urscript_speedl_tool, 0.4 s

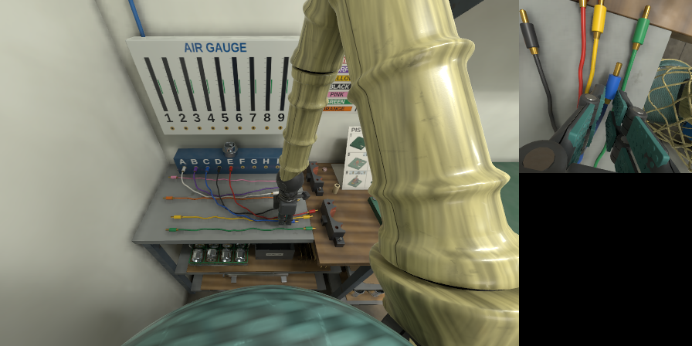R 101 655 409, 2 100 0, -3 0 -100, 13. Base. Camera 1563, 0 70 72, 100 0 0

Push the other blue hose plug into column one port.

speedl(in_tool([-0.015, -0.006, -0.022, 0.00, 0.00, -0.05]), a=5)
rq_move(255)
set_base([0.000, 0.000, 0.000])
